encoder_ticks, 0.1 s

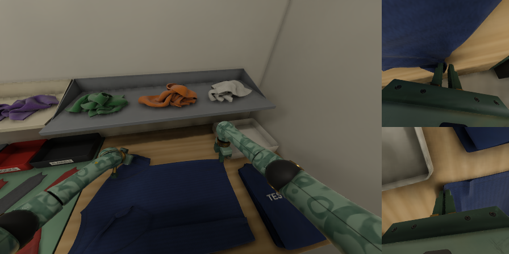R joints 59 8 -50 41 77 -106 -44, 562 -170 40, -9 -3 -100, -98 -19 9, 3. L joints 35 39 -44 73 36 -54 32, 596 371 25, 63 12 -77, 18 94 30, 13. Torso joints 393. Base. Head 0 40. Camera 133 0 640, 76 0 -64, 0 -100 0
2718,2135,1478,2518,2925,839,1551,3,2448,2490,1542,2881,2455,1437,2412,13,393,0,0,2048,2048,2504

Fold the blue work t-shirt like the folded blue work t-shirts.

2718,2135,1478,2518,2925,838,1551,6,2454,2497,1542,2902,2468,1406,2412,41,393,0,0,2048,2047,2504
